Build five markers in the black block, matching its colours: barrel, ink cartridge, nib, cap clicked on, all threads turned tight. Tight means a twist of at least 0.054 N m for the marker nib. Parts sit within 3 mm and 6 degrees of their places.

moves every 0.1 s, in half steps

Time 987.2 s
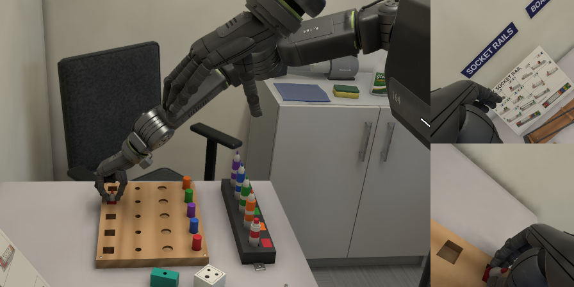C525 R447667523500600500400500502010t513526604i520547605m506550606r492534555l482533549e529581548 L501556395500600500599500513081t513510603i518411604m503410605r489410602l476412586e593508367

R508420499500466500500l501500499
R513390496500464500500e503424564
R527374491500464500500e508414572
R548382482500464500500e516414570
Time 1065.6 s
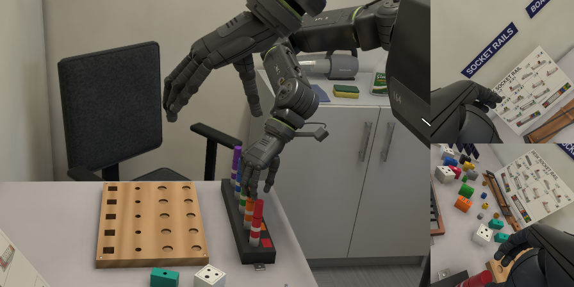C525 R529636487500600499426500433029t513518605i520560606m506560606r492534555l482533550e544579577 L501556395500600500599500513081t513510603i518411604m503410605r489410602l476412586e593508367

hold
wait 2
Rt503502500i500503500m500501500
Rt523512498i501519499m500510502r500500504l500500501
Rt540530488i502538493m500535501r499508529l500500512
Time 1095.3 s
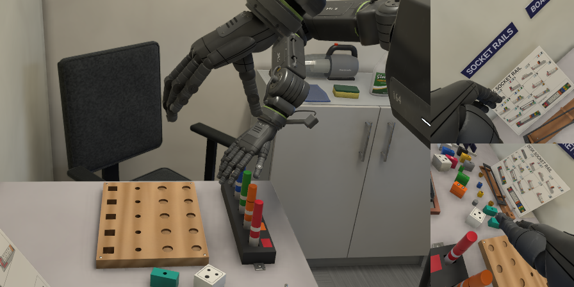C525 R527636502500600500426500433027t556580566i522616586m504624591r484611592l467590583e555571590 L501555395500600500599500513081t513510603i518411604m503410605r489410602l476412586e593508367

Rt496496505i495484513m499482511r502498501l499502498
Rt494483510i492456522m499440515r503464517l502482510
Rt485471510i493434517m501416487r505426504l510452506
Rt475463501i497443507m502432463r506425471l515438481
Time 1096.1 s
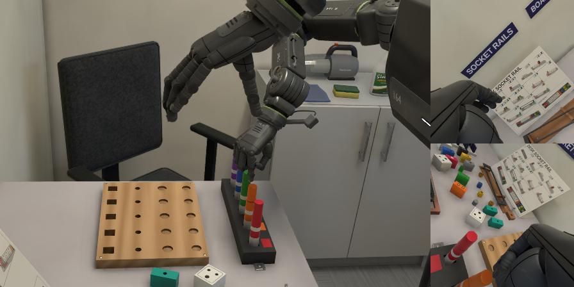C525 R527636502500600500426500433000t520540569i514545606m505537564r492533559l481532552e555571590 L501555395500600500599500513081t513510603i518411604m503410605r489410602l476412586e593508367

R505502503t499498498i500497499
R509506507i501497499
R511512506t499499499i500499500
R509516505t499499500
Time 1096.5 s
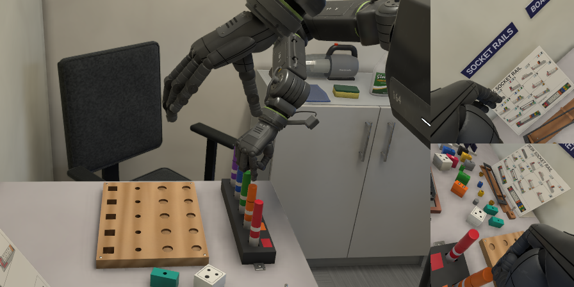C525 R528637503500600500426500433000t520538567i515540604m505536563r492534556l481532550e556571590 L501555395500600500599500513081t513510603i518411604m503410605r489410602l476412586e593508367

R504520501i500501500
R502522502t498500500
R502522500t499500500
R504524501
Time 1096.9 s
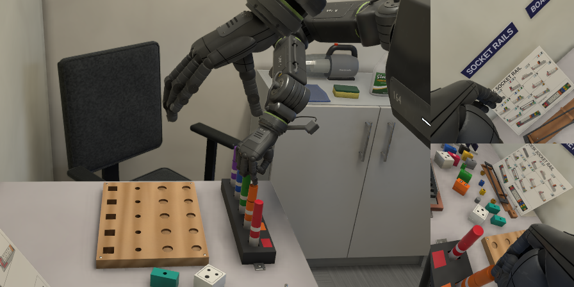C525 R528640503500600500426500433000t518537567i515538603m505536563r492534556l481532550e556572590 L501555395500600500599500513081t513510603i518411604m503410605r489410602l476412586e593508367

R502524502
R501522504
Ri498510505
Ri497513506
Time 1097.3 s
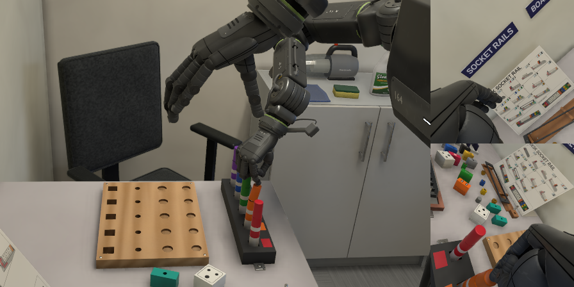C525 R528641502500600500426500432000t518537567i517529599m505536563r492534556l481532550e556573590 L501556395500600500599500513081t513510603i518411604m503410605r489410602l476412586e593508367

Ri497515506
Ri497514506
hold
R495520505i497513505
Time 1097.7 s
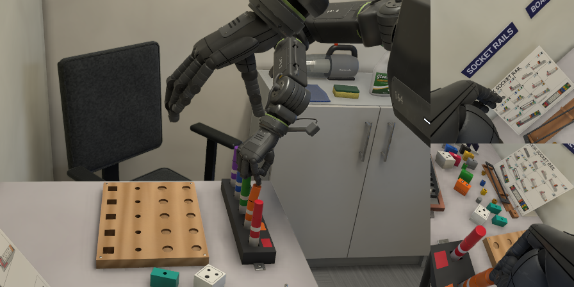C525 R529641502500600500426500432000t518536568i516531601m505536563r492534556l481532550e556573590 L501555395500600500599500513081t513510603i518411604m503410605r489410602l476412586e593508367

R489520504i497514505
R484520503i497515505
R486520500i497517506
R490520502i496519506
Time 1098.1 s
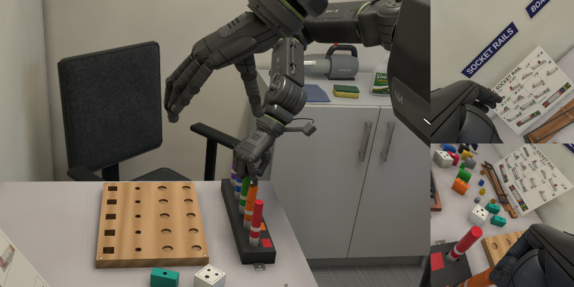C525 R527641502501600500426500432000t518536568i516531601m505536563r492534556l481532550e555573589 L501555395500600500599500513081t513510603i518411604m503410605r489410602l476412586e593508367

Ri496520506
Ri496521506
Ri496522506
Ri496523506
Ri495524506
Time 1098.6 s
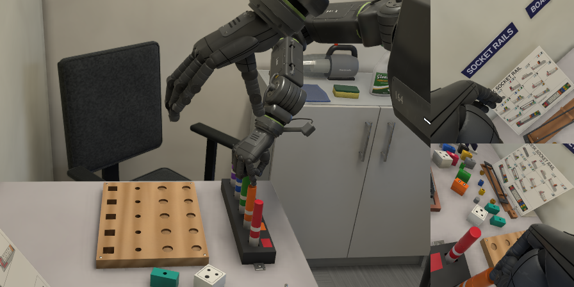C525 R526641502500600499426500432000t518536568i516532601m505536563r492534556l481532550e554573589 L501555395500600500599500513081t513510603i518411604m503410605r489410602l476412586e593508367

R499522504i495525506
R499524504i495526506
R499518504i495526506
R499504504i495527506
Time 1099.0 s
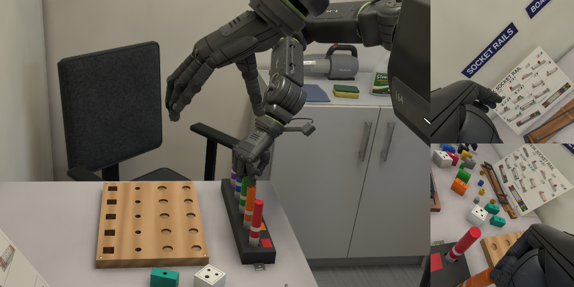C525 R526640502500600499426500432000t518536568i516534602m505536563r492534556l481532550e554573589 L501555395500600500599500513081t513510603i518411604m503410605r489410602l476412586e593508367

R497490505i495528506
R496480503i495529504
R496474513i496524502
R500472533i500496499
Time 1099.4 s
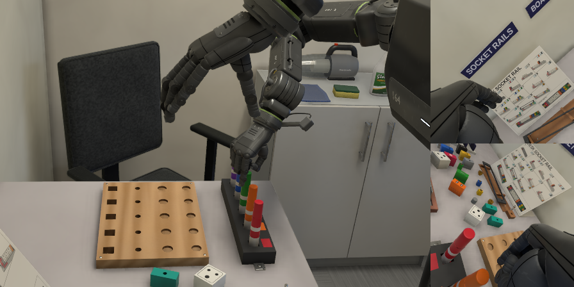C525 R525637503501600500426500433000t518537567i511560608m505536563r492534556l481532550e555571590 L500556395500600500599500513081t513510603i518411604m503410605r489410602l476412586e593508367

R499478563i502487498
R496488596i502486498
R491494621i501491498
R487498634i501495499
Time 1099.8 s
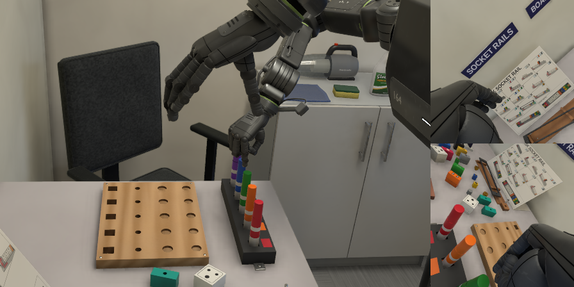C525 R524635519500600500426500433000t518537567i514543605m505536563r492534556l481532550e567565598 L501555395500600500599500513081t513510603i518411604m503410605r489410602l476412586e593508367

R485500637
R485502635
R487506622
R491510599
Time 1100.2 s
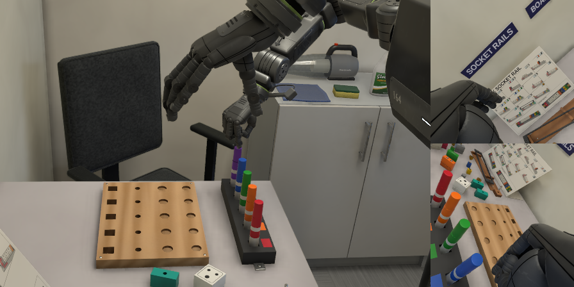C525 R521636542500600499426500433000t518537567i515541605m505536563r492534556l481532550e584559604 L501555395500600500599500513081t513510603i518411604m503410605r489410602l476412586e593508367

R496510568
R498506535
R500504512
hold
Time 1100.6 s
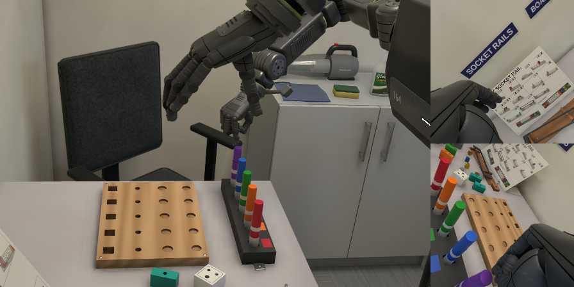C525 R520637548500600500426500433000t518537567i515541605m505536563r492534556l481532550e588557604 L501555395500600500599500513081t513510603i518411604m503410605r489410602l476412586e593508367

hold
hold
hold
R502498500
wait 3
R507506503
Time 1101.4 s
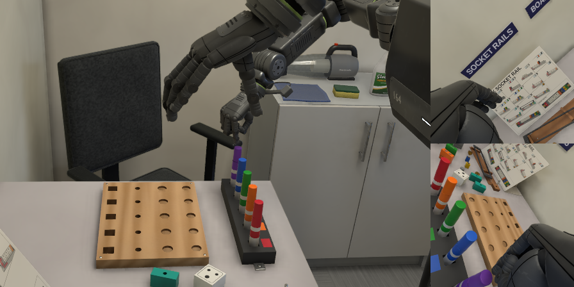C525 R520637548500600500426500433000t518537567i515541605m505536563r492534556l481532550e588557604 L501555395500600500599500513081t513510603i518411604m503410605r489410602l476412586e593508367

R511514504
R509520505
R504522499
R499522496
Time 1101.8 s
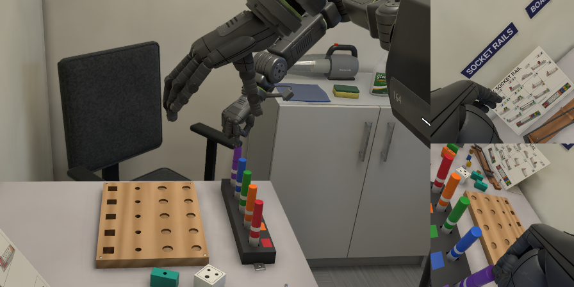C525 R521640549500600500426500433000t518537567i515539604m505536563r492534556l481532550e587558604 L501555395500600500599500513081t513510603i518411604m503410605r489410602l476412586e593508367

R497524496i500501500
R498528498i499503501
R498528502
Ri498510504
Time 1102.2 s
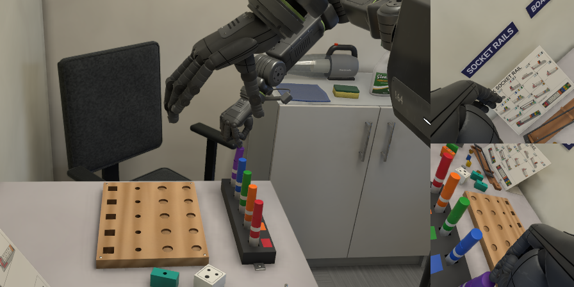C525 R520641547500600499426499433000t518537567i517528599m505536563r492534556l481532550e585559604 L501556394500600500599500513081t513510603i518411604m503410605r489410602l476412586e593508367

R503520508i497513506
R506512509
R510500512i497517508
R510492512i496518508
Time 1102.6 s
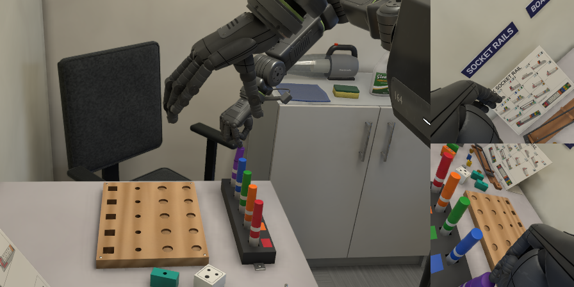C525 R520641547500600500426500433000t518537568i517528599m505536563r492534556l481532550e585558604 L501556395500600500599500513081t513510603i518411604m503410605r489410602l476412586e593508367

R510484512i497517507
R508478509i497516505
R505472503i498511502
R504474499i500499500
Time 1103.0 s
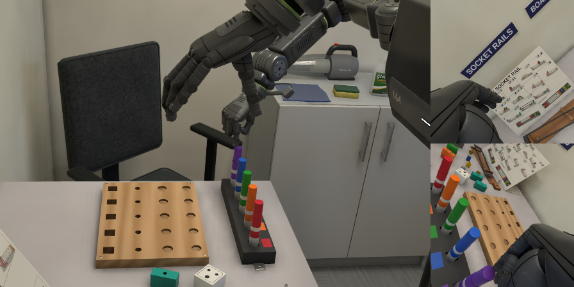C525 R521638549500600500426500433000t518537567i513547606m505536563r492534556l481532550e589557605 L500555396500600500599500513081t513510603i518411604m503410605r489410602l476412586e593508367

Ri501495499
Ri501494498
hold
R500500500i500498499
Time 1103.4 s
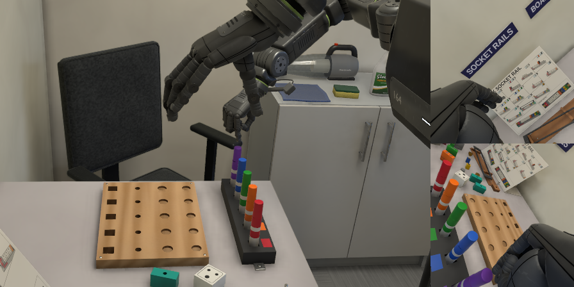C525 R521636549500600500426500433000t518537567i514541605m505536563r492534556l481532550e590556605 L501555395500600500599500513081t513510603i518411604m503410605r489410602l476412586e593508367

hold
R502506500
R502518500
R502528498
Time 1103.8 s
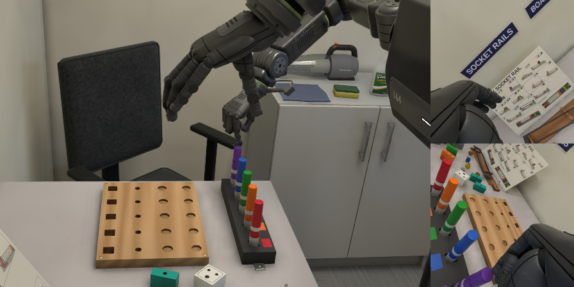C525 R521636549500600500426500433000t518537567i514540604m505536563r492534556l481532550e589557605 L501555395500600500599500513081t513510603i518411604m503410605r489410602l476412586e593508367

R499530496
R497530494
R495528495i499503501
R497530496i499505502
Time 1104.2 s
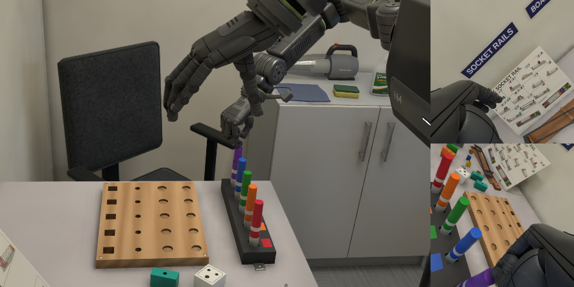C525 R520640548500600499426499433000t518537567i516533601m505536563r492534556l481532550e586558604 L501555395500600500599500513081t513510603i518411604m503410605r489410602l476412586e593507367

Ri499507504
Ri498512505
Ri497513506
Ri497517507
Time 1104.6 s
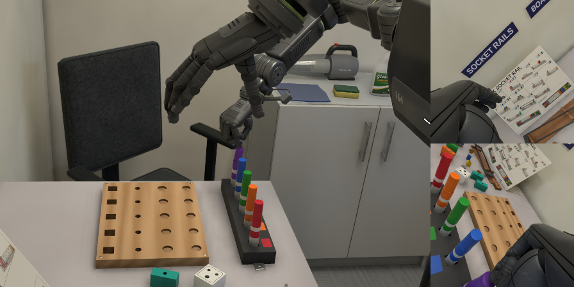C525 R520641547500600500426500433000t518535568i516530600m505536563r492534556l481532550e585559604 L501556395500600500599500513081t513510603i518411604m503410605r489410602l476412586e593508367

Ri497516506
Ri497517506
hold
hold
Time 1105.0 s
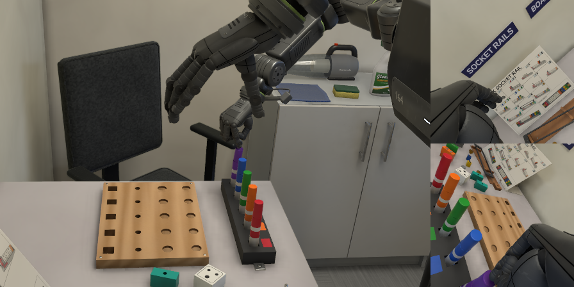C525 R520641547500600500426500433000t518536568i516531601m505536563r492534556l481532550e585559604 L501556395500600500599500513081t513510603i518411604m503410605r489410602l476412586e593508367

R500524510i497518506
R498524513i496520506
R496524513i496521506
R494526513i496524506
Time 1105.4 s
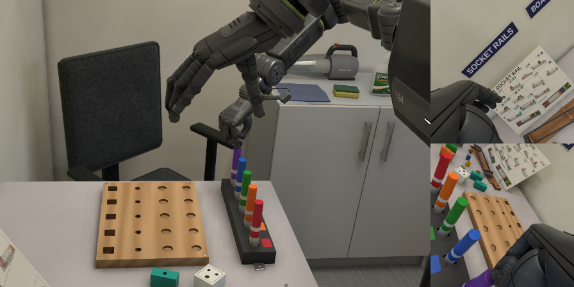C525 R519640547500600499426500433000t518536568i516533602m505536563r492534556l481532550e585559604 L501555395500600500599500513081t513510603i518411604m503410605r489410602l476412586e593508367

Ri496524506
Ri496525506
Ri496525505
Ri496523505
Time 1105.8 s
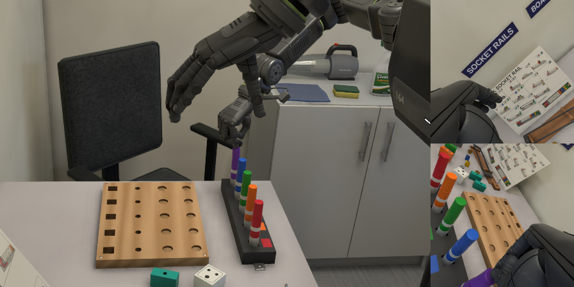C525 R519640547500600499426499433000t518537568i515535602m505536563r492534556l481532550e584559604 L502555394500600500599500513081t513510603i518411604m503410605r489410602l476412586e593508367

Ri496524505
Ri496525505
R500528510i496525505
Ri496526505
